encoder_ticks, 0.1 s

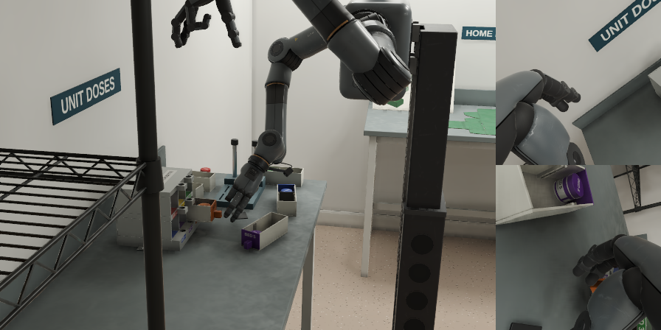R joints 62 28 -120 91 -27 -31 69, 418 72 44, 51 -2 -86, 3 100 0, 72, tips 16 2 124, 28 91 125, 6 91 125, -13 40 66. L joints -25 77 68 122 93 -98 16, 375 487 589, 0 0 -100, -100 0 0, 96, tips 17 13 122, 29 -106 123, 6 -107 125, -13 -40 67. Torso joints 884. Base. Camera 8 1807 771, 20 -93 -31, -98 -21 0
2750,2370,686,3079,1736,1698,2833,72,16,2,124,28,91,125,6,91,125,-13,40,66,1767,2919,2825,3438,3110,937,2228,96,17,13,122,29,-106,123,6,-107,125,-13,-40,67,884,0,0,2048

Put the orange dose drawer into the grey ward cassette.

2749,2370,687,3077,1731,1695,2833,72,17,2,124,28,91,125,6,91,125,-13,40,67,1767,2919,2825,3439,3111,936,2229,96,17,13,122,29,-106,123,6,-107,125,-13,-40,67,884,0,0,2048
